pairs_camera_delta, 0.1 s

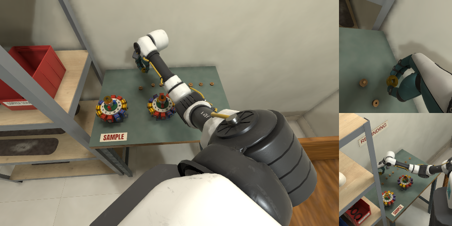R -134 -232 809, -1 55 83, -71 -59 39, 22, tips 15 27 124, 24 65 125, 7 64 125, -10 43 56, -22 41 51. Base. Head -45 55. Camera 1455, 2 -55 -84

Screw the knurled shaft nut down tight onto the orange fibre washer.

position x=+2 y=+1 z=-4 rotation rx=+0.2 ry=-0.1 rz=+0.1 grip=-15 thumb thumb_x=+1 thumb_y=+17 thumb_z=-5 index index_x=-1 index_y=-8 index_z=-2 middle middle_x=+0 middle_y=-9 middle_z=-4 ring ring_x=+0 ring_y=+0 ring_z=+0 little little_x=+0 little_y=+0 little_z=+0 | base forward=-26 left=+22 turn_left=-4.1
